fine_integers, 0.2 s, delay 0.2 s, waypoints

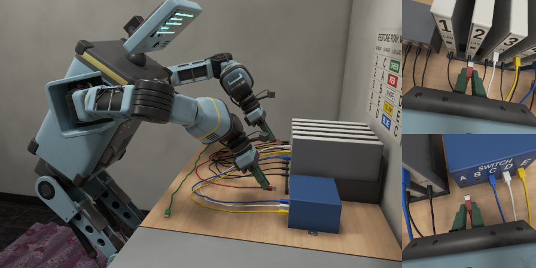R 627 -173 54, 58 1 -82, 1 -100 0, 13. L 623 88 131, 58 1 -82, 0 -100 -1, 13. Base. Camera 684 -1249 509, -23 94 -27, 97 24 1
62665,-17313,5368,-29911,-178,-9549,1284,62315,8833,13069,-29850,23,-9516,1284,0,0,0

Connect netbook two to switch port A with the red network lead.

64272,-17340,4826,-29867,-26,-9533,5,63927,8929,12654,-29840,-65,-9615,14,65,11,-4
